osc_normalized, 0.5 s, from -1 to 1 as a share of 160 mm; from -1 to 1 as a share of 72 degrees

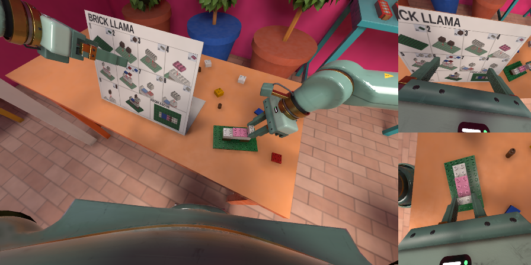R 435 -148 73, -1 42 -91, 100 2 0, 31. L 520 273 251, 61 -35 -71, -50 -86 0, 110. Base. Camera 205 6 453, 47 4 -88, 9 -100 0

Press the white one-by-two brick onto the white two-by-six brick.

[-0.003, 0.008, -0.090, 0.000, 0.000, 0.000, 1.00, 0.000, 0.000, 0.000, 0.000, 0.000, 0.000, -1.00, 0.000, 0.000, 0.000]
